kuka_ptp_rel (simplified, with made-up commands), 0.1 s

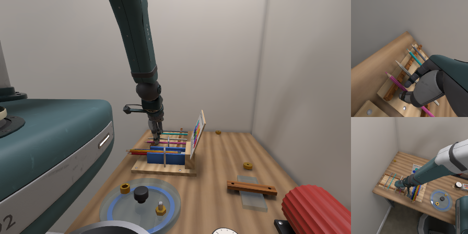R joints -80 50 105 -8 -9, 153 560 913, 9 -8 -99, 5 100 -7, 4, tips 15 33 124, 16 60 125, 6 44 74. Torso joints 761. Base. Camera 256 -100 1184, -4 97 -25, 100 5 0

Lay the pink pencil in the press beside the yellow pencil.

PTP_REL {A1 0.01, A2 0.05, A3 -0.05, A4 0.02, A5 -0.03}
GRIP(4.6)
